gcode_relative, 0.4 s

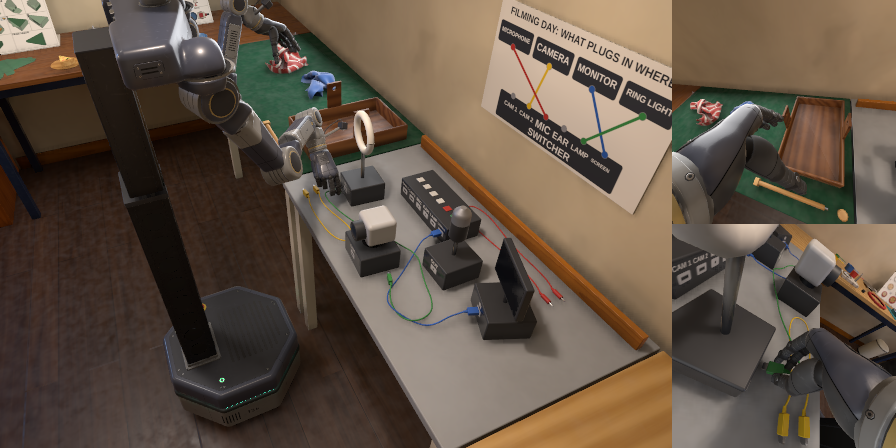R 440 -49 46, 12 -3 -99, -11 -99 2, 10, tips 18 33 125, 25 61 127, 4 55 124, -10 43 56, -22 42 51. L 441 332 360, 24 -35 -91, -82 -57 0, 96, tips 15 12 123, 21 -106 124, 4 -106 125, -13 -107 122, -28 -104 102. Base. Camera -55 -1200 1011, 30 68 -67, 91 -41 -1

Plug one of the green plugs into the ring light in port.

T1 G91 G1 X0.3 Y-0.8 Z-0.5 A0.0 B0.0 C0.0 S0.3
M100 (base) -0.2 2.0 0.1
